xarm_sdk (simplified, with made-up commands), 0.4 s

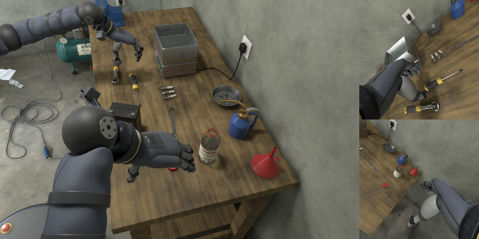R 496 -235 297, 0 0 -100, 100 0 0, 96, tips 15 -12 123, 21 106 124, 4 106 125, -13 107 122, -28 104 102. L 615 346 136, 0 0 -100, -99 13 0, 56, tips 15 -14 124, 21 -83 126, 4 -86 125, -12 -85 122, -27 -87 109. Camera 388 -506 791, 32 57 -76, 90 -44 4
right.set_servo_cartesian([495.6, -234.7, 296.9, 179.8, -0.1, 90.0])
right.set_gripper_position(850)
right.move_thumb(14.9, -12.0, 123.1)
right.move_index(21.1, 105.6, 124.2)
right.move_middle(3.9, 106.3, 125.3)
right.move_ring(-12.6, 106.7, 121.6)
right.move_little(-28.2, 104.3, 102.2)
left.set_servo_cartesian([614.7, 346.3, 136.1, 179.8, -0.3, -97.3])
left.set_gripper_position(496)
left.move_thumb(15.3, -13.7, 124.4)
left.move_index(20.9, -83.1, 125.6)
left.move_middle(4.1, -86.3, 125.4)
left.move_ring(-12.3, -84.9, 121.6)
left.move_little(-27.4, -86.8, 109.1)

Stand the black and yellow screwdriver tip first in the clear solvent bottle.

right.set_servo_cartesian([495.0, -237.0, 298.0, 180.0, 0.0, 90.0])
left.set_servo_cartesian([627.2, 352.3, 75.8, 179.8, -0.2, -98.3])
left.set_gripper_position(531)
left.move_thumb(15.3, -9.0, 124.5)
left.move_index(20.9, -84.1, 125.6)
left.move_middle(4.1, -84.4, 125.4)
left.move_ring(-12.4, -84.6, 121.6)
left.move_little(-27.9, -87.2, 109.6)
